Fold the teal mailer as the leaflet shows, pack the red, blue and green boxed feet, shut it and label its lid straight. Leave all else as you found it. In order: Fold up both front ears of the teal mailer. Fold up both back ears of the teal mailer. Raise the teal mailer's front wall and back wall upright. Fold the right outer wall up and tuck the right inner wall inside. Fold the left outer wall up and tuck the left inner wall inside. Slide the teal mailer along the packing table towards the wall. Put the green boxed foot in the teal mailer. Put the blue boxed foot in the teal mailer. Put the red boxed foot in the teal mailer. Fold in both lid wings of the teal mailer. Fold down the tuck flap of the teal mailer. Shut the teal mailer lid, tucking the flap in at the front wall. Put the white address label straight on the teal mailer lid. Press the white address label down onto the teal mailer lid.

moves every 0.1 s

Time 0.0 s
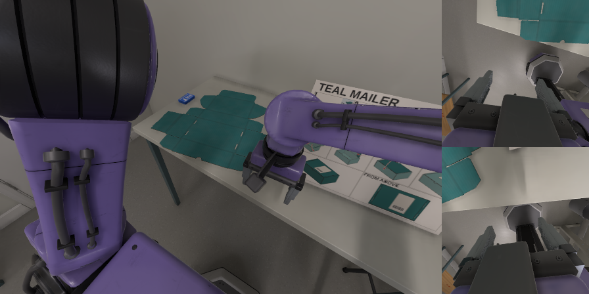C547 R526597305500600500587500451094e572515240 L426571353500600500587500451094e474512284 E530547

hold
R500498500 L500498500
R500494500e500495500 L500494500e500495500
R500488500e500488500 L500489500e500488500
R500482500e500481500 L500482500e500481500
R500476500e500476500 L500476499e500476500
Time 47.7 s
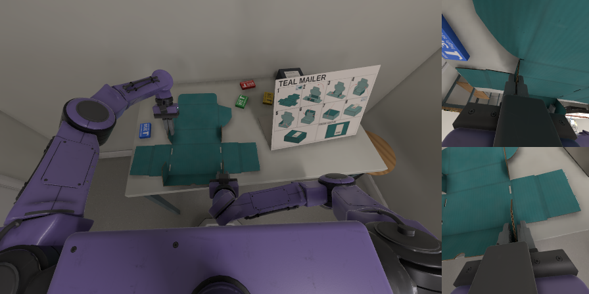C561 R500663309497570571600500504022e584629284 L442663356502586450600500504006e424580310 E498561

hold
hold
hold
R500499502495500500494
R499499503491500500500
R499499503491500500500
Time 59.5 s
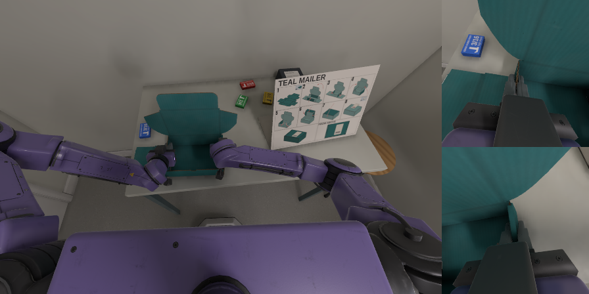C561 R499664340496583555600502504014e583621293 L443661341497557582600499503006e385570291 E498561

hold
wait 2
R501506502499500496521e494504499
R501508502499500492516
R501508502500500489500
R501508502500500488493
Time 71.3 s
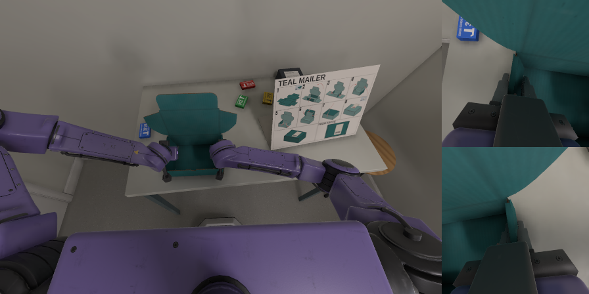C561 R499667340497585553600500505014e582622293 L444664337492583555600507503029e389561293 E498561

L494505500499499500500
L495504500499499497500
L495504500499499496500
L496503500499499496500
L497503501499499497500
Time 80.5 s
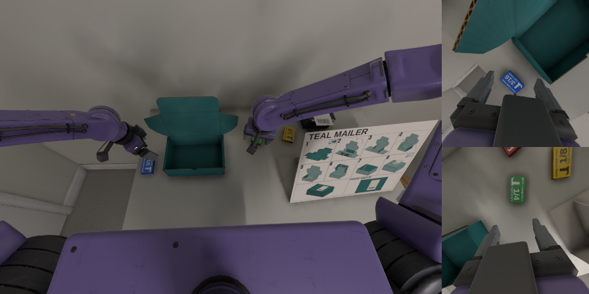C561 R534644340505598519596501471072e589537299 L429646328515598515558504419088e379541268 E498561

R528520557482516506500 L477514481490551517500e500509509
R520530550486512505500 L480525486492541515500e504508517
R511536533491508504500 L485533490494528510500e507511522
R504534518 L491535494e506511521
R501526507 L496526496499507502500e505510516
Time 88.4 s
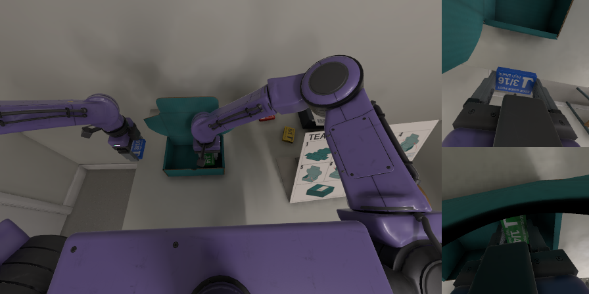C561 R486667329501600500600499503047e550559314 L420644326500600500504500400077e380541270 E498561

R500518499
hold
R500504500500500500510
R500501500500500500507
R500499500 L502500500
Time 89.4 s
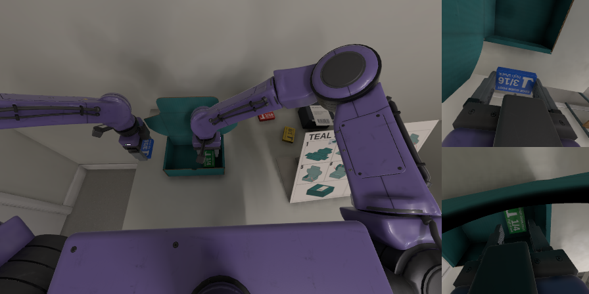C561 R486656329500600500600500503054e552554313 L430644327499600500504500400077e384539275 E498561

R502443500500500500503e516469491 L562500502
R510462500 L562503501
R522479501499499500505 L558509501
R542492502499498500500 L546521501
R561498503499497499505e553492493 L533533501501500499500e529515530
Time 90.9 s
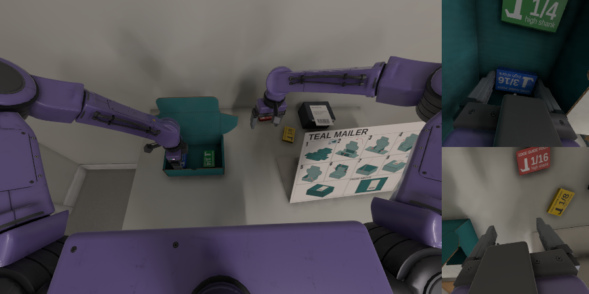C561 R543645359500600499599500514092e595552303 L455670328500600500504500400084e409550302 E498561

R531506582501497500500 L500488500
R529509579501496500500 L500474500
R524519566 L500454500
R518529551 L500440500
R510534531 L500437499e481467471
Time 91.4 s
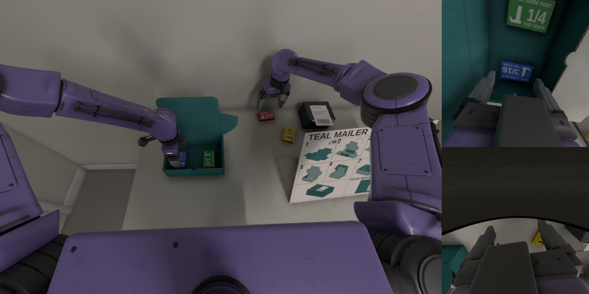C561 R553650384500600499598501518092e583566312 L455659328500600501504501400084e407542297 E498561

R505533516 L499442499499500499496
R501523507 L491457499499500497500
R500513503501499500500 L479470500499500493496
L459476501500500488500
L442475503500500482496e424529437
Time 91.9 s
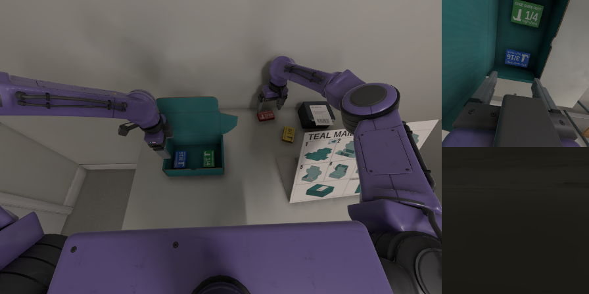C561 R554659388500600500598501519092e577574313 L447640328508600501504500400071e393537284 E498561

L432471507501500477500e422544427
L432469514501501475496e436551432
L444468528501501474500
L458468541501501476496
L474472544501500480500
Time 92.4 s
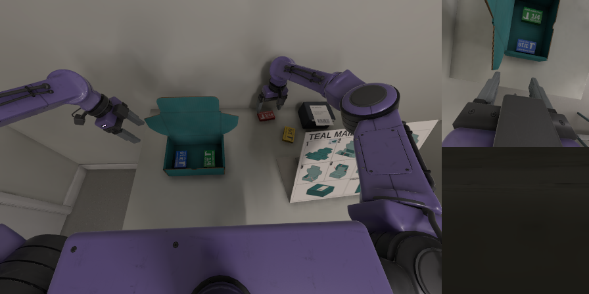C561 R555659389500600500598500519092e578574314 L425628338541591501503500400063e372552263 E498561

L485478539501500485496
L493487525
L496493513500500496496
hold
L500499501500500500496
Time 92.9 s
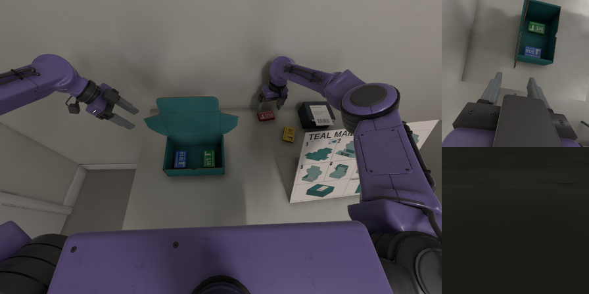C561 R555659389500600500598500519092e578574314 L422623346550587501503500400051e373553267 E498561

hold
L500500500500500500496
L500500500
L500500500500500500496
hold
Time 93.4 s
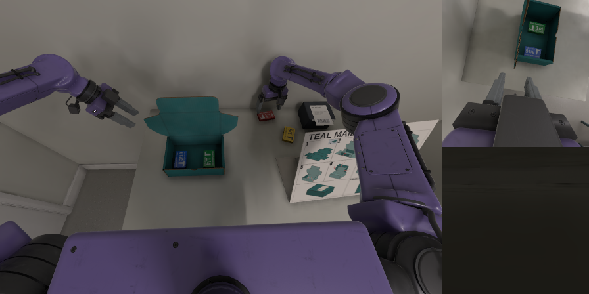C561 R555659389500600500598500519092e578574314 L422623346550587501503500400043e373553267 E498561

R500501500 L500500500500500500496
R500505500
R500510500
R501518500500501500500
R501523500
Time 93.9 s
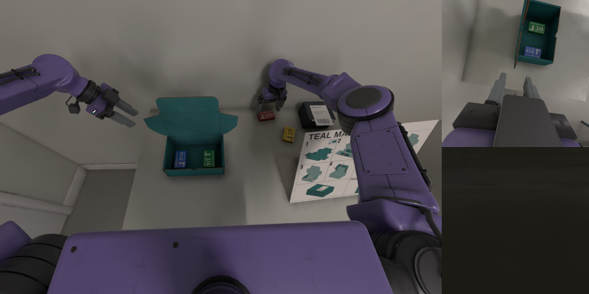C561 R555662389500600500598500519092e577576314 L422623346550587501503500400039e373553267 E498561

R501526500
R500524500
R500520500
R500514500501500499496
hold
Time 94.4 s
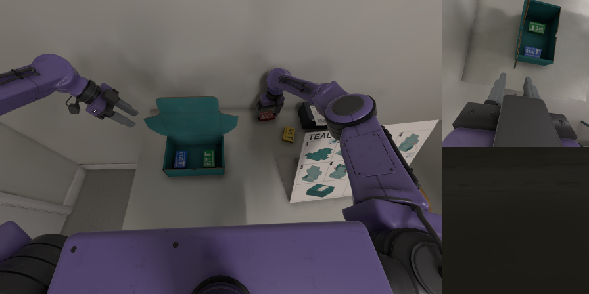C561 R555671389500600500598500518088e574582314 L422623346550587501503500400039e373553267 E498561

R500503500500500500496
R500501500500500500500
R500501500500500500496
hold
R500500500500500500496
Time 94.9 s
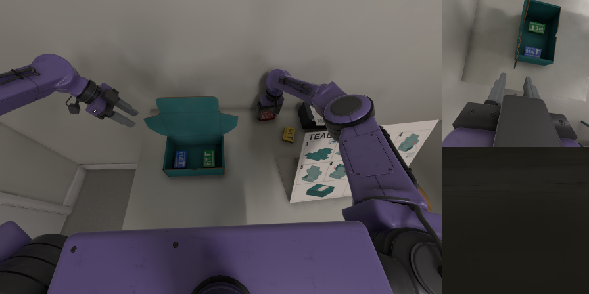C561 R555671389500600500598500518078e573582314 L421623346550587501503500400039e373553267 E498561

hold
R500500500500500500496
hold
R500500500500500500496
hold
R500500500500500500506
hold
R500498499
R500493499
R501485500500498500500e509491498
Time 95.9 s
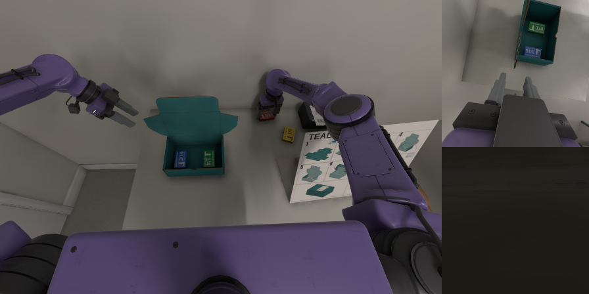C561 R555671389500600500598500518077e573582314 L422623346550587501503500400039e373553267 E498561

R501468500500495500500e514482499
R499452498500490500500
R497441491500484500500
R492441480500479500500
R486453460499476500500
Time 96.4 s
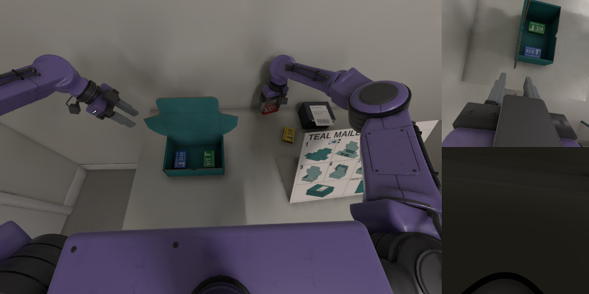C561 R554654387500600501594499533077e582570312 L421624346550587501503500400039e373553267 E498561

R479468442499475500500e541462478
R474482427499474500500e541471476
R470490419499474500500e536477476
R469494415499473500500e530481478
R467496414499473500500e523484481
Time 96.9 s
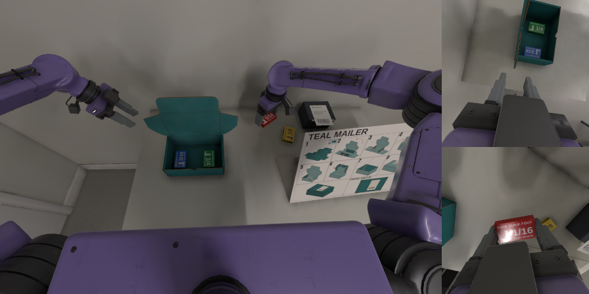C561 R544645360501600501577499563077e597557304 L421623346550587501503500400039e373553267 E498561

R464496418499473500500e513487487
R458497426499474500500e500489496
R447498442498474500500e482492509
R435499459498474500500e462495521
R422500475499474500500e444500529
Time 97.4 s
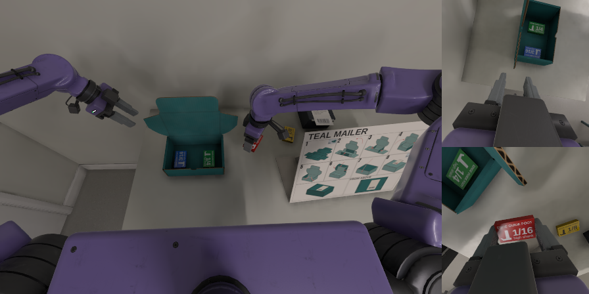C561 R526644334501600501550499587077e595552304 L421623346550587501503500400039e373553267 E498561

R414501486499474501500e433504530
R410501492500473501500e427509527
R409500493500474501500e424513521
R411500494500474501500e425517515
R417500494500477501500e429517508
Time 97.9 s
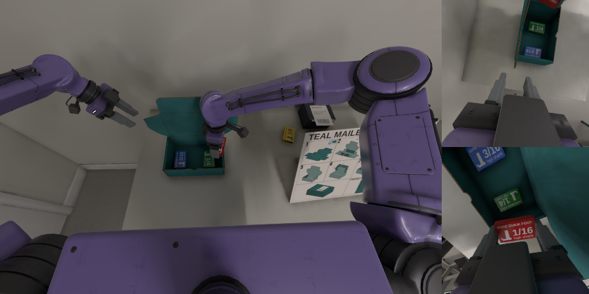C561 R492644330501600500516500599077e567556313 L422624346550587501503500400039e373553267 E498561

R432500496500481501500e442518504
R450500497500486501500
R471500498
hold
hold
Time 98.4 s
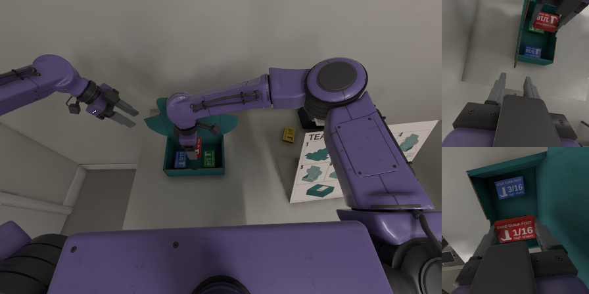C561 R473644328501600500497500600077e550561314 L422624346550587501503500400039e373553267 E498561

hold
hold
R500501500
R500506500
R500514500
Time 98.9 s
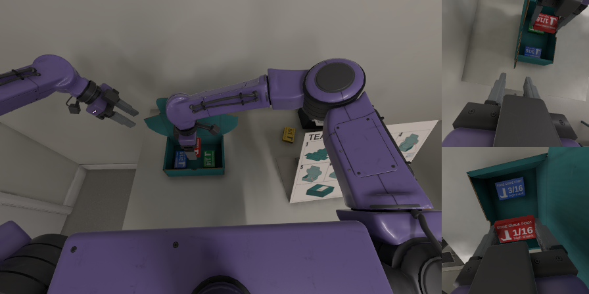C561 R472645328500600500497500600077e550561314 L422624346550587501503500400039e373553267 E498561

R500527500
R500539500
R500547500e493529502
R500550500501499501500
R500545500
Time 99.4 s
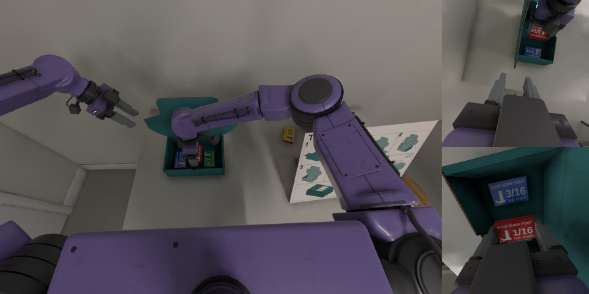C561 R472662328500600500497500600077e547570315 L422624346550587501503500400039e373553267 E498561

R501538500
R501527500
R500518500
hold
R500504500500500500510
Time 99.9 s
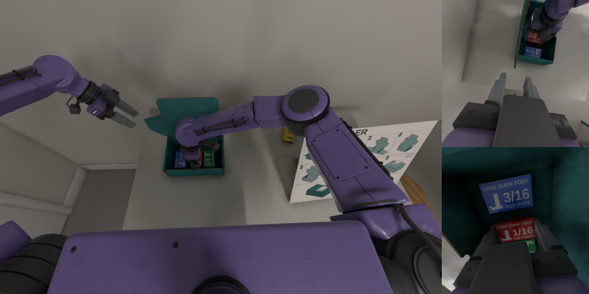C561 R472671328500600500496500600077e545576314 L422624346550587501503500400039e373553267 E498561

R501501500500500500507
hold
hold
R500498500
R500488500e503494501
R500474500e507486501
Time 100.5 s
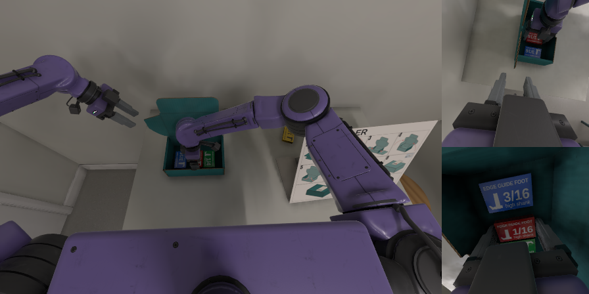C561 R472670328500600500496500600084e545576314 L422624346550587501503500400039e373553267 E498561

R500454500e510474501
R500440500e510465500
R500437500e510465499
R502443499499500500497e511468498
R510459500499500502500e520477499
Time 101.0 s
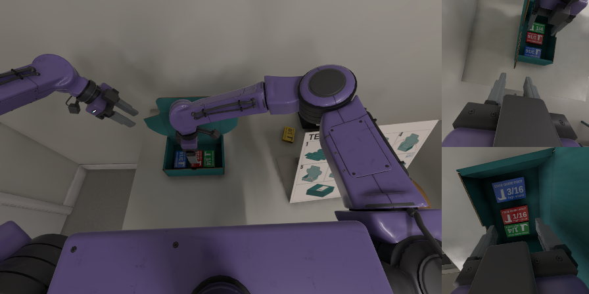C561 R472649329499600501496499600081e549563315 L422623346550587501503500400039e373553267 E498561

R523473501499500505496e535484500
R543481503499500509500e562491499
R563482505499500514496e590495492
R579480506499500517500e610502480
R586478507499500520496e616509465
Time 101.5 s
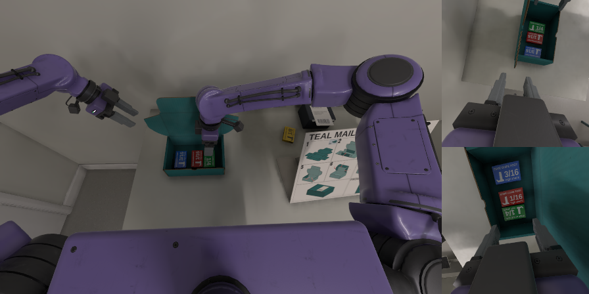C561 R490639330486599500496500600073e576559313 L422624346550587501503500400039e373553267 E498561

R585476511499500520500e611517452
R578475518499500520496
R562473532499500520500
R545472544499500519496
R527475546500500515500
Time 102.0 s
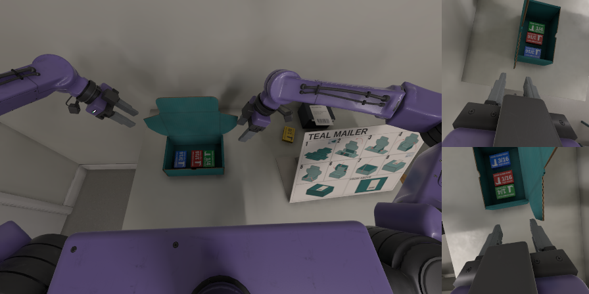C561 R518629339459591498496500600061e609565296 L421623346550587501503500400039e372553267 E498561

R515480540500500511496
R506487526500500507500
R503494513500500504496
hold
R500499501500500500496
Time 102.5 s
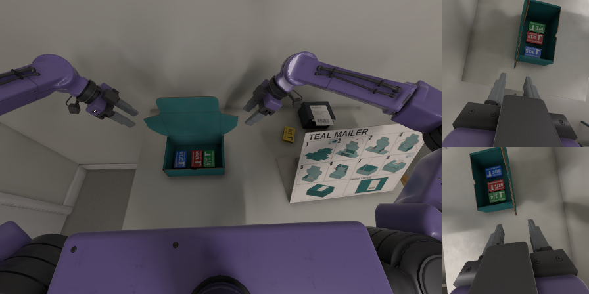C561 R522624349450586498496500600053e611567294 L422623346550587501503500400039e373553267 E498561

hold
R500500500500500500496
R500500500
R500500500500500500495
hold
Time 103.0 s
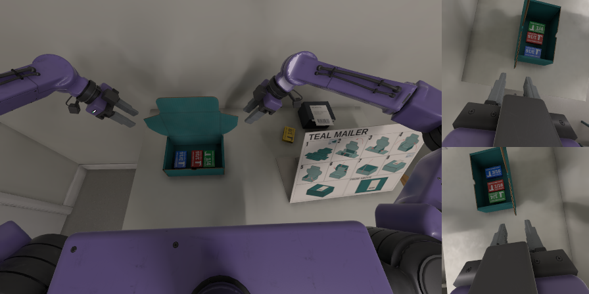C561 R522624350450586498496500600040e611566294 L422623346550587501503500400039e373553267 E498561

Re497484500
Re495475500
Re492466500
Re490464499
Re487462499
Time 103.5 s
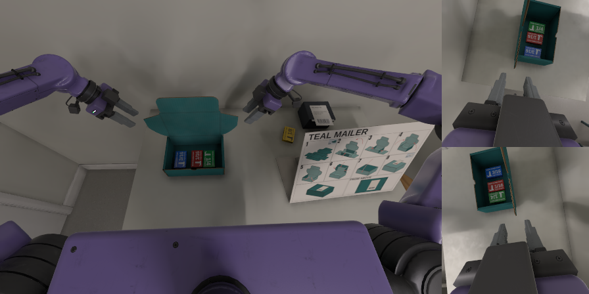C561 R521624349450586498496500600040e609558295 L422624346550587501503500400039e373553267 E498561

R501500500e485463499
Re483463498
Re484469498
hold
hold
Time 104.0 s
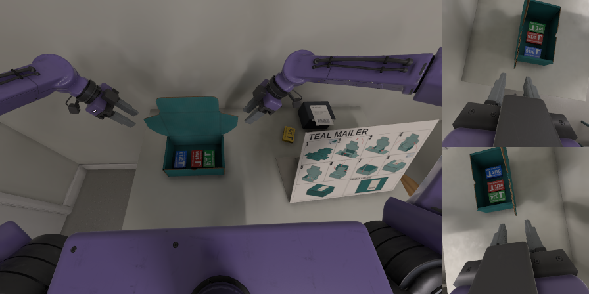C561 R521623350450586498496500600040e603545294 L422623346550587501503500400039e373553267 E498561

hold
hold
hold
hold
R497501500 L503502500
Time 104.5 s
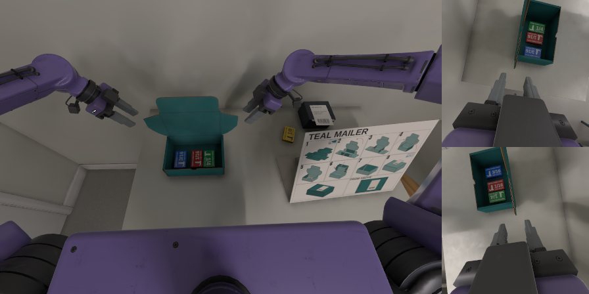C561 R522623350450587498496500600040e602544294 L422623346550587501503500400039e373553267 E498561

R494504500500500500496 L506504500500499500496
R488509500499501500500 L512509501
R483513501499501500494 L517513502499499500494
R480516501 L520517502
R480518501499500500496 L520519502499500500496
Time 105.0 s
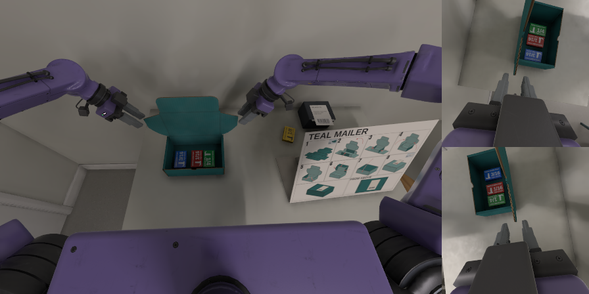C561 R516628350450587497497501600025e598544297 L427628346550587501504499400025e374553270 E498561

R484516500 L516516502
R488513499 L512513501
hold
R497504499500500500474 L503504499500500500474
R499501500
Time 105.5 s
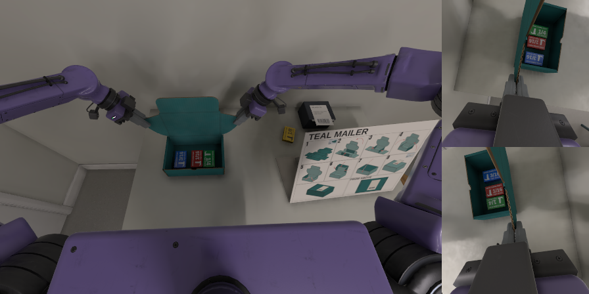C561 R512632350450587497497502600006e595546301 L431632347550587501504499400006e376553273 E498561

hold
hold
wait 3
Le505491504
Le512479507
Le519470510
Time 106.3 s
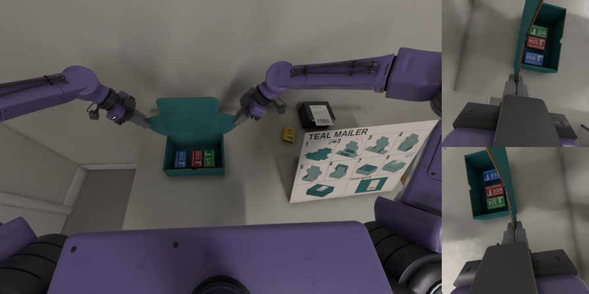C561 R512632350450587497497502600006e595546301 L431632347550586501504499400006e377551274 E498561

Le524465511
Le527466512
Le530467513
Le533468514
Le534471514
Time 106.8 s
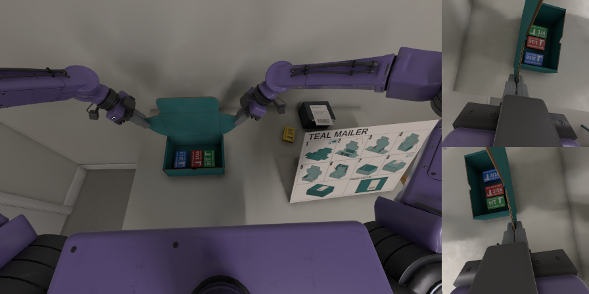C561 R512632350450587497497502600006e595546301 L431632347550586501504499400006e387538278 E498561

Re506509501 Le528478512
Re513521501
Re518532501
R499501500e520538500
Re519541499
